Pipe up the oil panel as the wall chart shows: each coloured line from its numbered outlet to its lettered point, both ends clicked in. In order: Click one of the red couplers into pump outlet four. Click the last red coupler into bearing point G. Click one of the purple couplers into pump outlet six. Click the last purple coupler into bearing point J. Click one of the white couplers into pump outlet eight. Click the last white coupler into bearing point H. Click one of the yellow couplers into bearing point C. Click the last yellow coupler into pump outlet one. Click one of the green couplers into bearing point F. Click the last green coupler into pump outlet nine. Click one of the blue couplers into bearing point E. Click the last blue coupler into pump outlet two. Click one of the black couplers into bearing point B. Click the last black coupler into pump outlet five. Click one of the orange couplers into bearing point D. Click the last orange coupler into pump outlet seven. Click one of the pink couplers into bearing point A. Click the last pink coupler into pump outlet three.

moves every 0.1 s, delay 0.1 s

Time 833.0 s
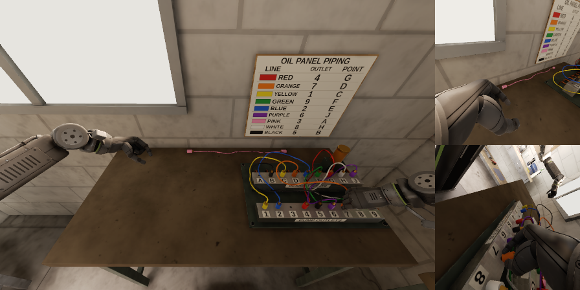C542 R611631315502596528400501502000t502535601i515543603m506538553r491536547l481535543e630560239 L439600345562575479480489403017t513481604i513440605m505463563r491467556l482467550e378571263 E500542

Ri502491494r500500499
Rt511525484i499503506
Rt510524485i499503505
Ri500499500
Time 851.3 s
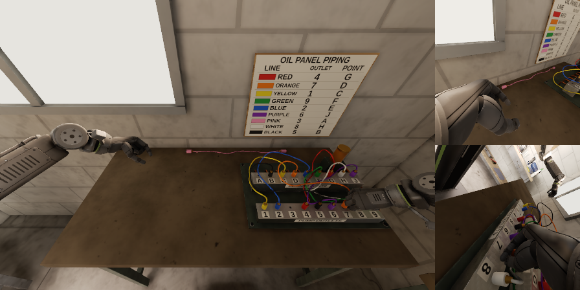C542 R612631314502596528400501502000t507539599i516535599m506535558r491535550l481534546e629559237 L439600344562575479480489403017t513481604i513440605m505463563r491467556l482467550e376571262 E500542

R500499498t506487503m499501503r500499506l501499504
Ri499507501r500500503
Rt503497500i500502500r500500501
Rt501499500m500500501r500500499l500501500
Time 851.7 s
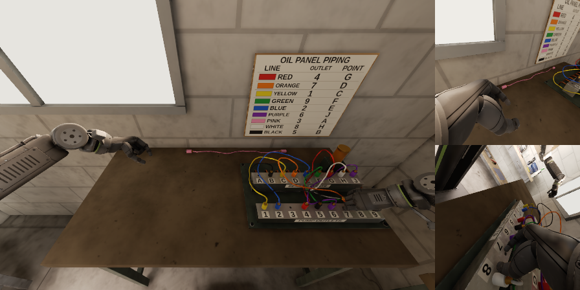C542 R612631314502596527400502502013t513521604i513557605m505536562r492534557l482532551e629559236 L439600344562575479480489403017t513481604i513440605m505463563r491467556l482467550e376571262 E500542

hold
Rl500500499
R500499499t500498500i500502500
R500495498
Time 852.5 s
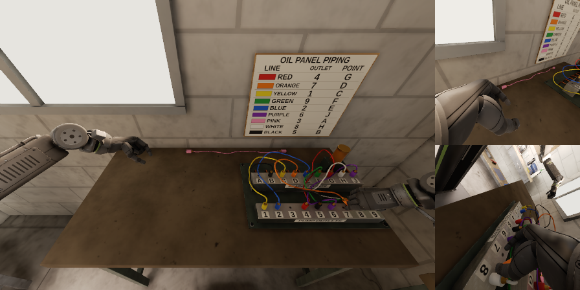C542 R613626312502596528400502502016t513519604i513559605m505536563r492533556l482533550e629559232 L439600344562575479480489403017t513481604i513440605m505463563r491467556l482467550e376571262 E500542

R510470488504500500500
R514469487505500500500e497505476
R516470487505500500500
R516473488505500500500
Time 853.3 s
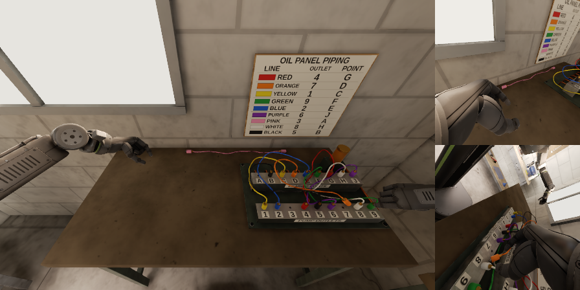C542 R621610306502593537400501502016t513519604i513559605m505536563r492533556l482533550e628561221 L439600344562575479480489403017t513481604i513440605m505463563r491467556l482467550e376571262 E500542

hold
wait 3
R496498504495507500500 L514497500504503502500
R491497509490515500500 L530495501507506504500
R482494519486522500500 L550492503510508504500
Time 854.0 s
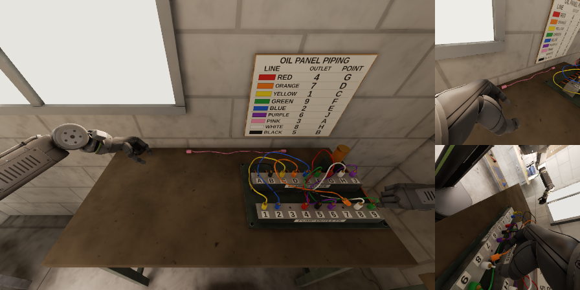C542 R621610307504594535400502506016t513519604i513559605m505536563r492533556l482533550e628561222 L441600344561577480479491403017t513481604i513440605m505463563r491467556l482467550e377572264 E500542

R474493528484527501500 L564490504510509504500
R466490538484529502500 L573488504510508503500
R460488544484531504500 L577487503509507503500
R455486549485532505500 L578486501509506503500
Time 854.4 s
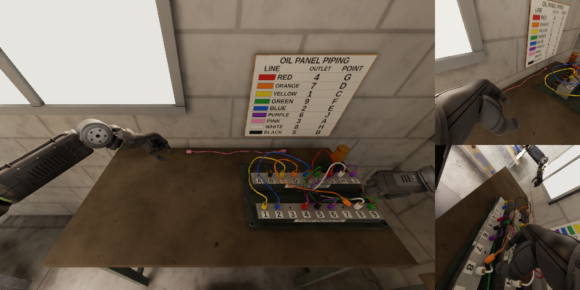C542 R612608316510598515406504535016t513519604i513559605m505536563r492533556l482533550e629558233 L462597346555582483470500405017t513481604i513440605m505463563r491467556l482467550e385576276 E500542

R451485551486533506500 L578485499509504503500
R449484551486532508500 L578483497509503503500e543503545
R448484548486532510500 L577484496509501504500e547501544
R448483541486531513500 L575486494510500505500e551499542
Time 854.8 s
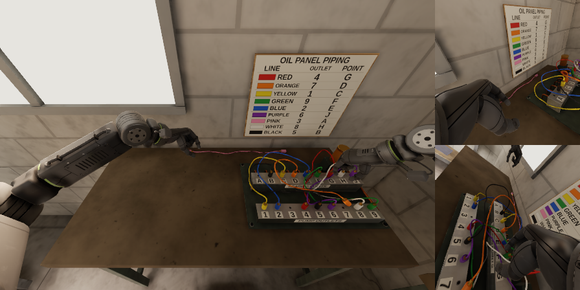C542 R596603332504600494425507566016t513519604i513559605m505536563r492533556l482533550e627555251 L488592346551585488465508407017t513481604i513440605m505463563r491467556l482467550e399578291 E500542

R449483533486529516500 L571492494510499505500e553500537
R450482520487527519500 L557503494510500505500
R452483508487525522500 L540513495509500504500
R457489499488523524500 L521513496
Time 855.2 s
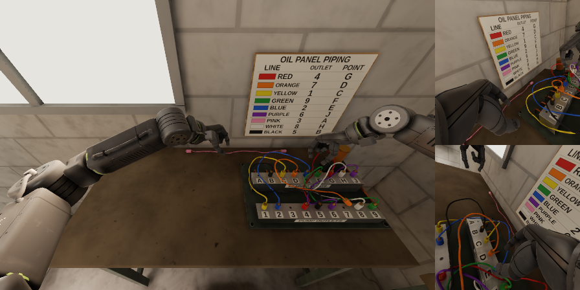C543 R579597342482596479449509586016t513519604i513559605m505536563r492533556l482533550e624553262 L510591345545589497464516408017t513481604i513440605m505463563r491467556l482467550e414578300 E500542

R464498495490523524500e501502496
R475509494492522522500
R485516495494520519500
R493514496496514513500 L500500499
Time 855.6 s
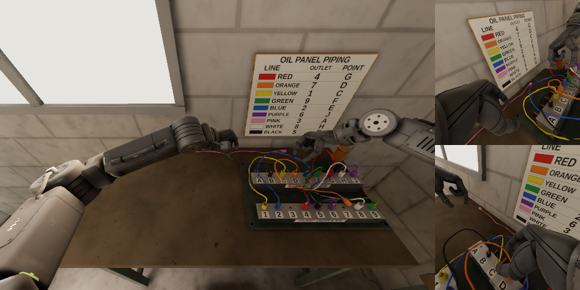C543 R568596342455586477468508594016t513519604i513559605m505536563r492533556l482533550e624554261 L514594345544590501464519409017t513481604i513440605m505463563r491467556l482467550e416579301 E500542

hold
hold
hold
hold
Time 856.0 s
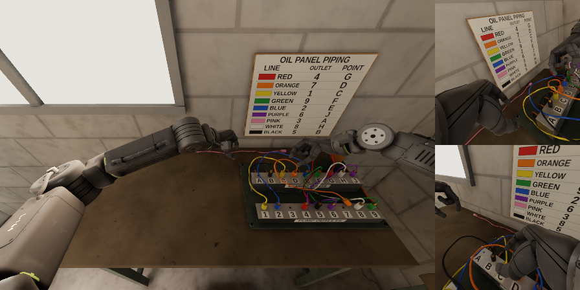C542 R565600341443580480479509597016t513519604i513559605m505536563r492533556l482533550e625556258 L514594345544590501464519409017t513481604i513440605m505463563r491467556l482467550e416580301 E500542

hold
hold
L497500499
L496500499
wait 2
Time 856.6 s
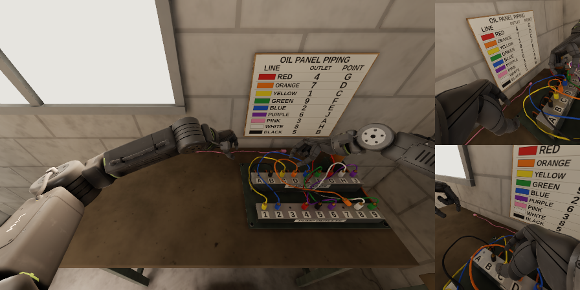C543 R566600341443580480479509597016t513519604i513559605m505536563r492533556l482533550e625556258 L513594345544590501464519409017t513481604i513440605m505463563r491467556l482467550e415580301 E500542

hold
hold
B500496496
B499486486
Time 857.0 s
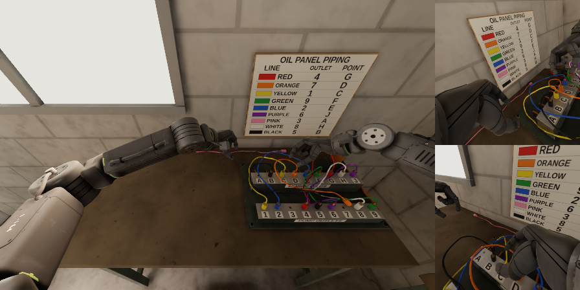C543 R566600341443580480479509597016t513519604i513559605m505536563r492533556l482533550e626556258 L513594345544590501464519409017t513481604i513440605m505463563r491467556l482467550e416580301 E500542

B498473473
B497461461
B497451452
B496445447
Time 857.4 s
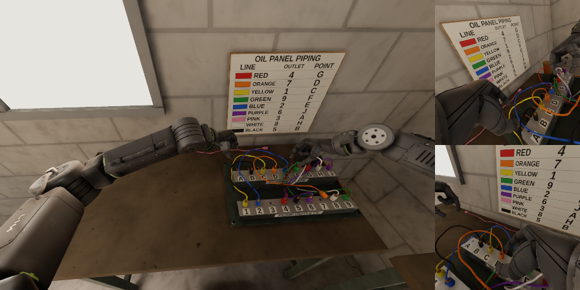C543 R566600341443580480479509597016t513519604i513559605m505536563r492533556l482533550e626556258 L514594345544590501464519409017t513481604i513440605m505463563r491467556l482467550e417580301 E500542

B496443444
B495445445
B495449448
B496455455
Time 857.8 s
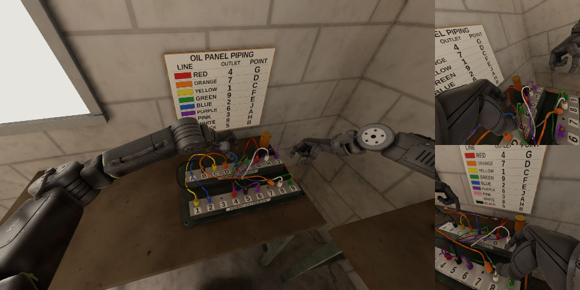C543 R565600341443580480479509597016t513519604i513559605m505536563r492533556l482533550e624556258 L513594344544590501464518409017t513481604i513440605m505463563r491467556l482467550e414580300 E500542

B498465465
B499477477
B500490490
hold
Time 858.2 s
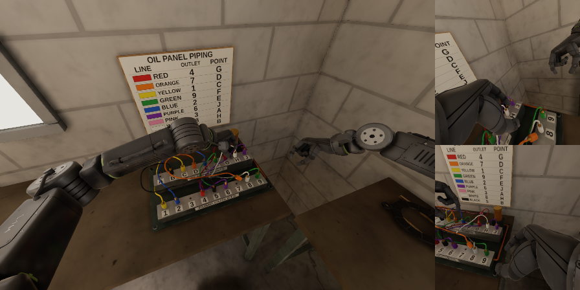C542 R564600341443579480479509597016t513519604i513559605m505536563r492533556l482533550e623556259 L512594345544590501464518409017t513481604i513440605m505463563r491467556l482467550e412580300 E500542

hold
hold
hold
hold
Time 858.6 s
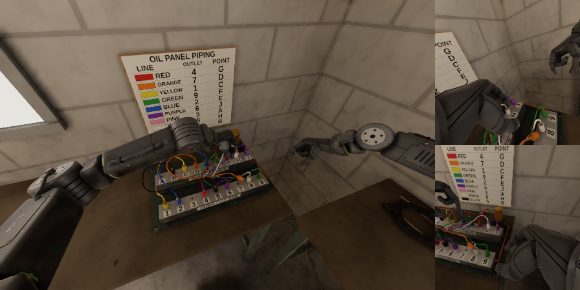C543 R566600341443580480479509597016t513519604i513559605m505536563r492533556l482533550e626556258 L513594345544590501464519409017t513481604i513440605m505463563r491467556l482467550e416580301 E500542

hold
hold
hold
L497514501498496501500
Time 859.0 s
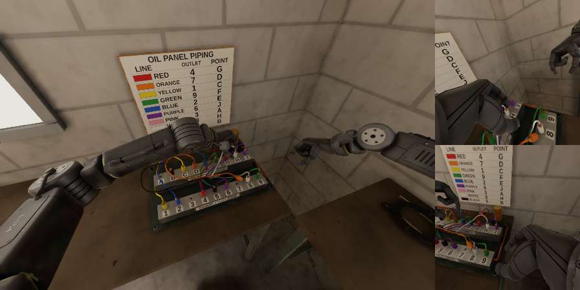C543 R565600341443580480479509597016t513519604i513559605m505536563r492533556l482533550e625556258 L513594345544590501464519409017t513481604i513440605m505463563r491467556l482467550e415580301 E500542

L497528502497491502500
L500540499497487507500
L504543495499486511500
L506539494500489511500
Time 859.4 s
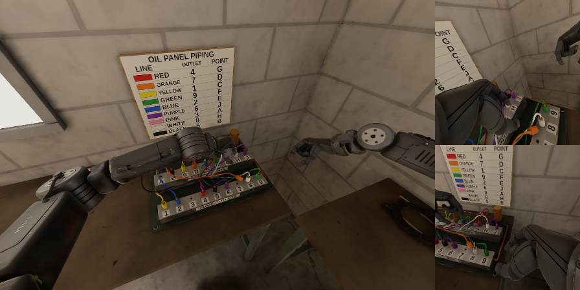C543 R566600341443580480479509597016t513519604i513559605m505536563r492533556l482533550e625556258 L513605345538592503474514404017t513481604i513440605m505463563r491467556l482467550e418585300 E500542

L506533495500492508500
L504525498
R499499499 L502519499500497502500
L500511499
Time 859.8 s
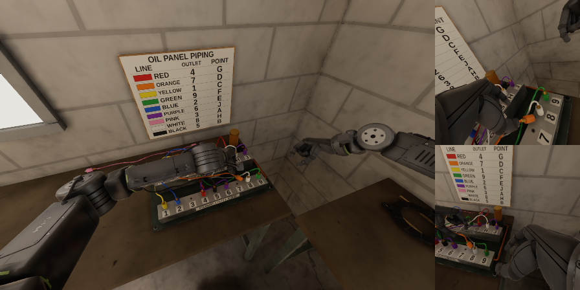C542 R565600341443580480479509597016t513519604i513559605m505536563r492533556l482533550e625556258 L514614344531595505480512403017t513481604i513440605m505463563r491467556l482467550e422588300 E500542

hold
L499501499
hold
hold
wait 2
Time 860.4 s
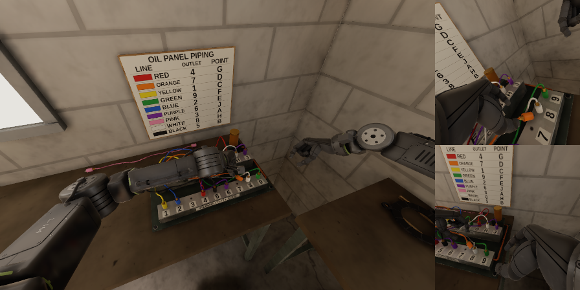C542 R566600341443580480479509597016t513519604i513559605m505536563r492533556l482533550e625556258 L515617344531595506481512403017t513481604i513440605m505463563r491467556l482467550e423590300 E500542

L505509499500497504500t500499500i500501500e511498505
L510519499500495508500t500495499i500505499m500500499r500499499l500500499e521495509
L512525499500494509500t500499500i500502500m500500499r500499500l501500500e523494510
L510525500501496506500t500498500i500502500e518497506
L506522500t500494499i500505499m500500499r500500499l500500499
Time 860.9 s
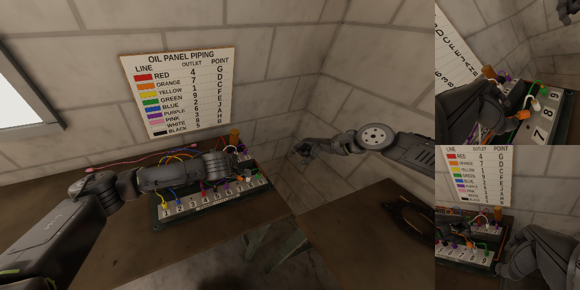C542 R566600341443580480479509597016t513519604i513559605m505536563r492533556l482533550e625556258 L518623345523597507485510402014t513479604i513443605m505463562r492466555l482467550e430588303 E500542

L503517500t500500501i500501500m500500501r500501500l499500500
L501510499t500501501i500498501
Lr500500501l500500501
Lt500501500
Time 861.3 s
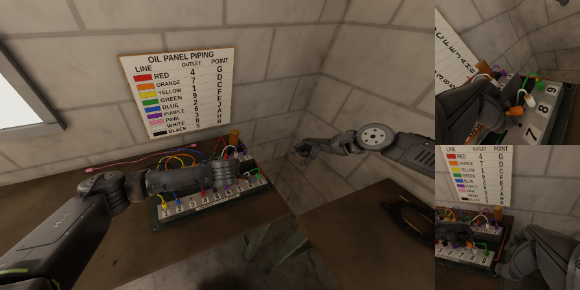C542 R566600341443580480479509597016t513519604i513559605m505536563r492533556l482533550e625556258 L519628345522597507485511402012t513478605i513443605m505464562r492467555l481467550e431590302 E500542

hold
hold
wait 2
L499500500499502500500t500494500i500507500
L498500501498503500500
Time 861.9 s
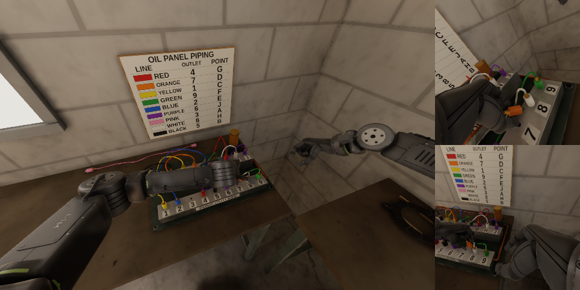C542 R566600341443580480479509597016t513519604i513559605m505536563r492533556l482533550e625556258 L519629345522597507485511402012t513478605i513444606m505464562r492466556l482467550e431590302 E500542

Li500507500
Lt500495500i501508500
L499499499t500496499i501506498
Lt501492497i502510496m500500498r500500498l501500498
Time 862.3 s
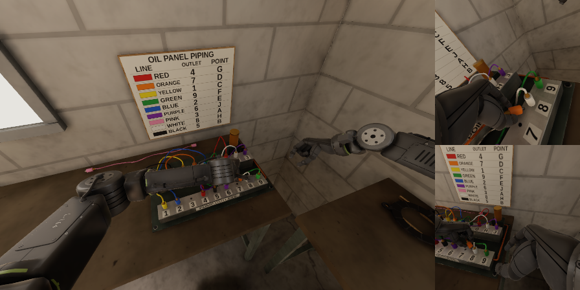C543 R566600341443580480479509597016t513519604i513559605m505536563r492533556l482533550e625556258 L519629345522597505483509402005t513474605i513450607m505463563r492466556l482467550e431589302 E500542

Lt501487495i502513494m500500497
Li501511495r500500497
Lm500500497l501500498
Li502511496r500500498
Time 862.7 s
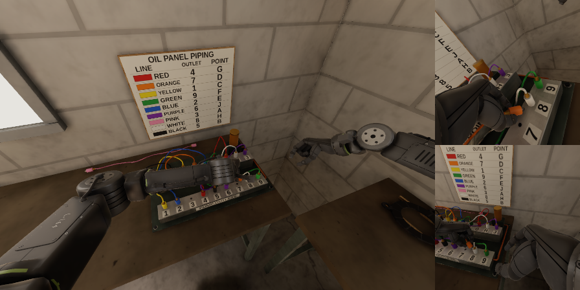C543 R566600341443580480479509597016t513519604i513559605m505536563r492533556l482533550e625556258 L519629345522597505483509402004t512474604i513450605m505463560r492466553l482467548e431589302 E500542

Lm500500497r500500498l500500498
hold
Lm500500497r500500498l500500498
hold
L496491500500502502500t502489497m500500498r500500498l500499498
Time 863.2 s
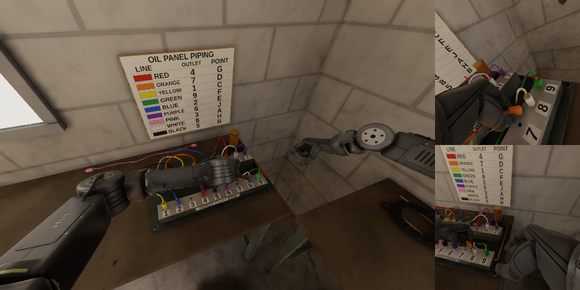C543 R566600341443580480479509597016t513519604i513559605m505536563r492533556l482533550e625556258 L519629345522597505483509402004t512473604i513450605m505463555r492467550l482467545e431589302 E500542

L491477501500504504500t502490497i502510496m500500498r500499498
L482461504501508506500i501510497
L474451507503513508500t501491497m500499498r500499499l500499499e476458509
L466450508504517509500i501509497r500499499e468448507
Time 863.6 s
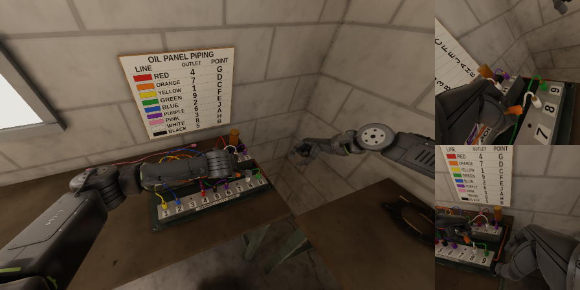C543 R566600341443580480479509597016t513519604i513559605m505536563r492533556l482533550e625556258 L515621346518598505477509403005t513473604i513450605m505463553r492466548l482466544e429586303 E500542

L461456509504520509500t501491498e464451501
L458466509504521509500l500499499
L457477509505523508500r499499499
L459486508506523507500
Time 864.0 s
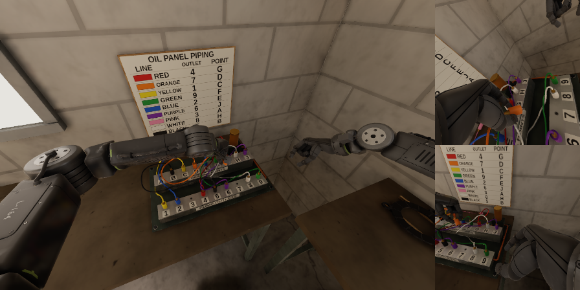C543 R566600341443580480479509597016t513519604i513559605m505536563r492533556l482533550e625556258 L501606350507599507452510413006t513474605i513450605m505462552r492465547l482465543e414568303 E500542

L464493506506523507500
L472497503507521508500
L483501499509520509500
L496504494511518511500
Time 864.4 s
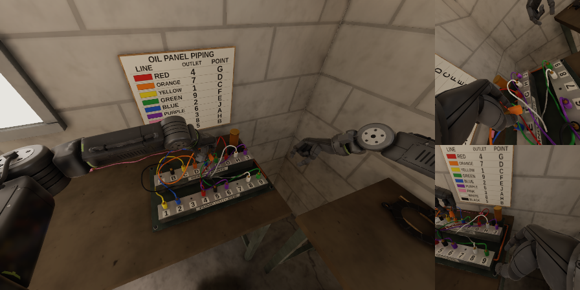C543 R566600341443580480479509597016t513519604i513559605m505536563r492533556l482533550e625556258 L491605352501599514430511429005t513474605i513450605m505462552r491464547l482465542e405565299 E500542

L509506489512517513500
L522508485514515514500
L534510481515513514500
L542512478516511514500e537504519
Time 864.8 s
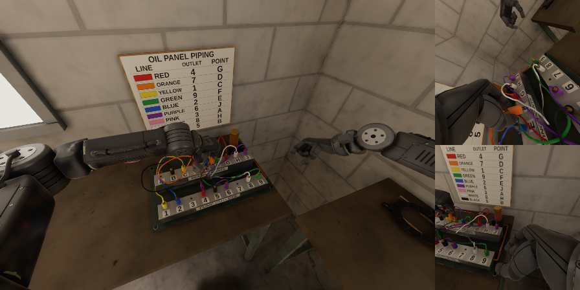C542 R566600341443580480479509597016t513519604i513559605m505536563r492533556l482533550e625556258 L495607349492596528418509443005t513474605i513450605m505462552r491464547l481465542e407565300 E500542

L546514476517510513500e542507519
L545517477518510513500e544510517
L542521478518511512500e542514513
L534524481517511510500e537514509
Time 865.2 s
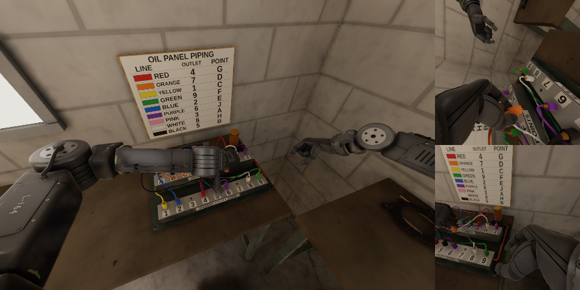C543 R566600341443580480479509597016t513519604i513559605m505536563r492533556l482533550e625556258 L509612343481586547411506455005t513474605i513450605m505462552r491464547l481465542e420567306 E500542

L525525485514510507500
L515523490511508505500
L508520494508507503500
L503514496505505502500
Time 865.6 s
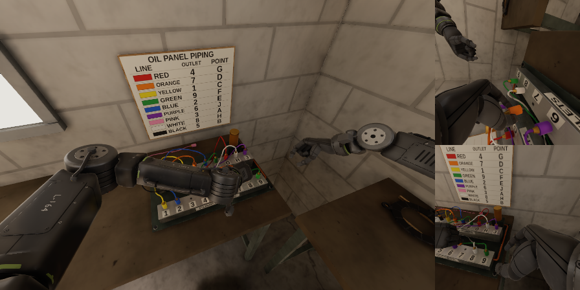C542 R565600341443580480479509597016t513519604i513559605m505536563r492533556l482533550e625556258 L518620339480576562406504466005t513474605i513450605m505462552r491464547l481465542e430572308 E500542

hold
hold
L499500499
hold
hold
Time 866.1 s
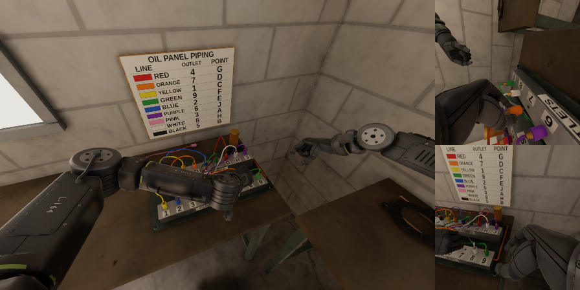C542 R566600341443580480479509597016t513519604i513559605m505536563r492533556l482533550e625556258 L518623338481573565405504469005t513474605i513450605m505462552r491464547l482465542e431575308 E500542

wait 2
L501504502500500503500t501487496i502510497
L503508504501500506500
L503510505i502511497
L502508502i501512496
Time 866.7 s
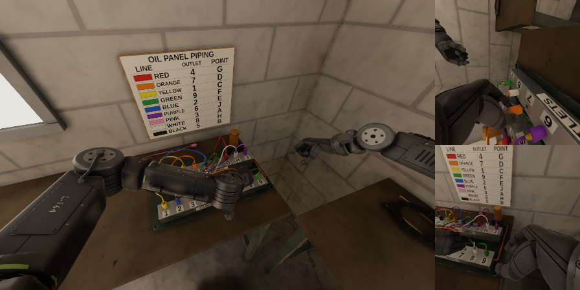C542 R566600341443580480479509597016t513519604i513559605m505536563r492533556l482533550e625556258 L519625340478572566405499469005t513473604i514449606m505462552r491464547l481465542e433575308 E500542

L500506501500500501500
L499504499499500500500
L499502500493500498500
L498500500487500496500
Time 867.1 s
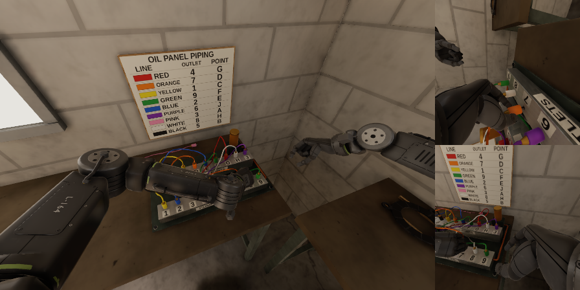C542 R566600341443580480479509597016t513519604i513559605m505536563r492533556l482533550e625556258 L519627340478573564405498469005t512473604i513450606m505462552r491464547l481465542e434576308 E500542

L498499502483500494500
L498499502481500494500
L498499502480499493500
L498499501479499493500e493489501
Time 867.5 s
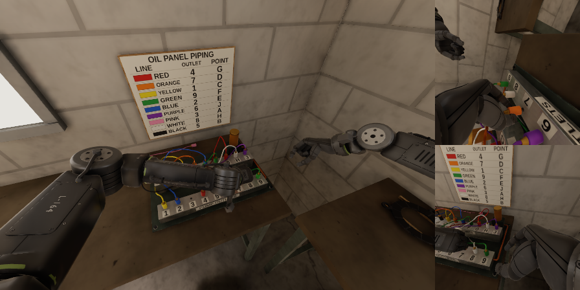C542 R566600341443580480479509597016t513519604i513559605m505536563r492533556l482533550e625556258 L519627340483586548405498469005t512473604i513450606m505462552r491464547l482465542e431573308 E500542

L497499501479499493500
L498499501481500493500
L498499501487500495500
L499499500493500497500
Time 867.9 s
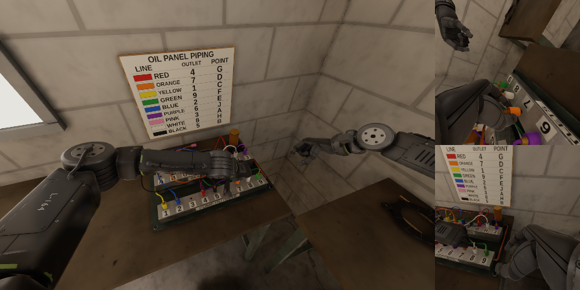C542 R566600341443580480479509597016t513519604i513559605m505536563r492533556l482533550e625556258 L519627340489595528405498469005t512473604i513450606m505462552r491464547l481465542e429570308 E500542

Li502514495
hold
hold
hold
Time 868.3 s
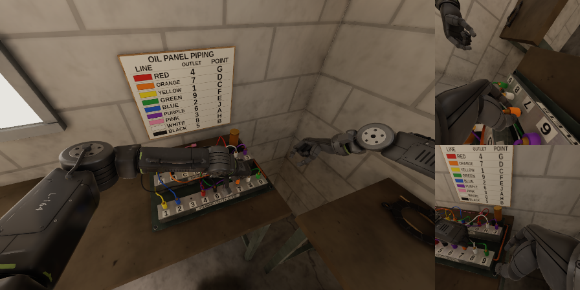C543 R566600341443580480479509597016t513519604i513559605m505536563r492533556l482533550e625556258 L519627340490596526405499469005t512473604i513450606m505462552r491464547l481465542e429570308 E500542

hold
hold
hold
hold
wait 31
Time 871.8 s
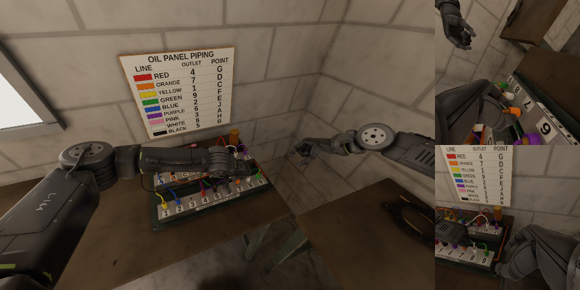C543 R566600341443580480479509597016t513519604i513559605m505536563r492533556l482533550e625556258 L519627340490596526405499469005t512473604i513450606m505462552r491464547l482465542e429570308 E500542

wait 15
L498500498500500498500t502485495i503516494
L497500497501500496500t502479492i504522490m500500501
L497501497t503478492i505523490
L498503497t503478491
L499504497
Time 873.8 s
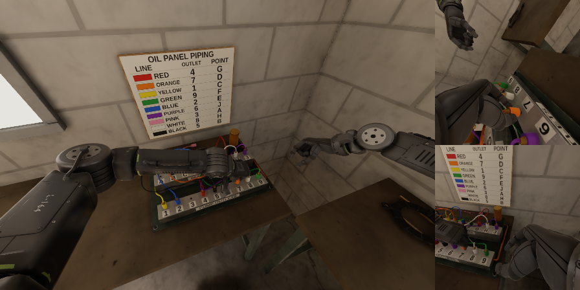C543 R566600341443580480479509597016t513519604i513559605m505536563r492533556l482533550e625556258 L519627340493596527405502469004t512472604i513450606m506462553r491464547l481465542e427571307 E500542

L498506498
L497507498
L497507498
L497506498
